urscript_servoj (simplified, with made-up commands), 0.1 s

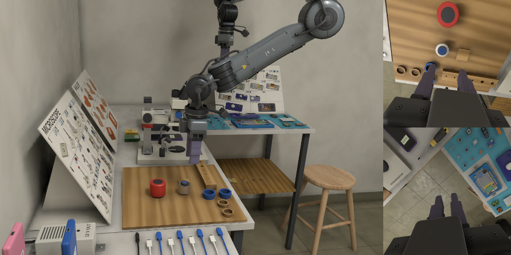R joints 27 61 -60 115 -74 -36 132, 300 -300 335, 0 0 -100, 0 -100 0, 17. L joints -24 -7 14 87 2 -60 12, 228 297 124, 3 2 -100, 50 -87 0, 46. Torso joints 768. Base. Camera -65 1187 515, 30 -90 -31, -94 -33 5
right: servoj([0.4661, 1.0594, -1.0499, 2.0128, -1.2940, -0.6346, 2.2976])
right: rq_move(208)
left: servoj([-0.4206, -0.1278, 0.2460, 1.5166, 0.0421, -1.0465, 0.2117])
left: rq_move(131)
set_torso([0.768])
set_base([0.000, 0.000, 0.0000])

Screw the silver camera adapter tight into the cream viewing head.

right: servoj([0.4660, 1.0598, -1.0497, 2.0121, -1.2941, -0.6332, 2.2968])
left: servoj([-0.3158, -0.0960, 0.3102, 1.3355, -0.0108, -0.9988, 0.2099])
set_base([0.000, 0.000, 0.0002])
